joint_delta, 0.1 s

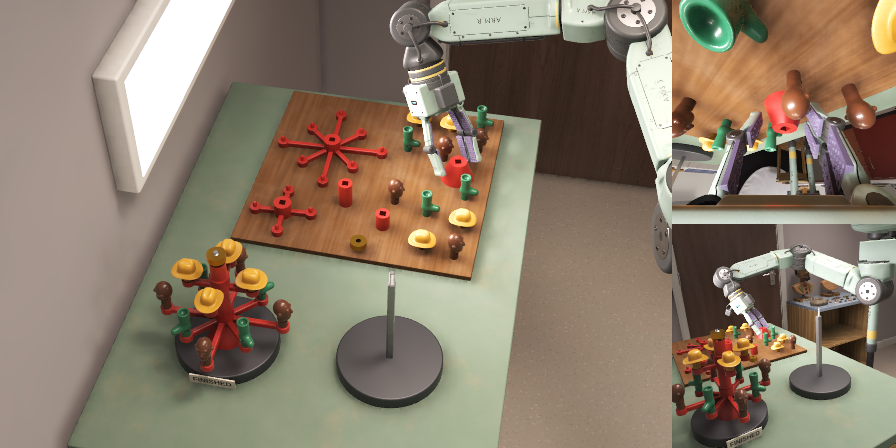R joints 66 112 -105 83 -41 102 47, 638 -178 45, -44 32 -84, -59 -81 0, 55. Torso joints 618. Base. Camera 300 1208 1320, 26 -65 -71, -93 -36 -2

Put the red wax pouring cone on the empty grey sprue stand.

R500500500500500500500460 B500500500
